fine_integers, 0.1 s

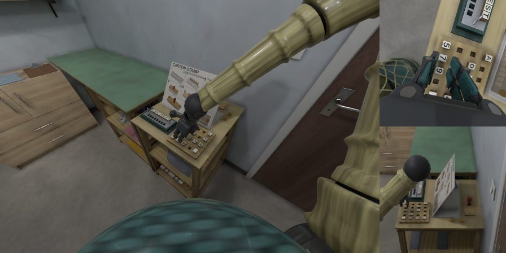R 543 3 85, 24 27 -93, 75 -67 0, 29. Head -5 46. Camera 130 -7 563, 70 -6 -71, -8 -100 0
54310,264,8534,-26878,-12018,-5117,2920,-832,7946

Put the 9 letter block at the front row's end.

54117,143,7217,-26830,-12041,-5154,2920,-828,7946
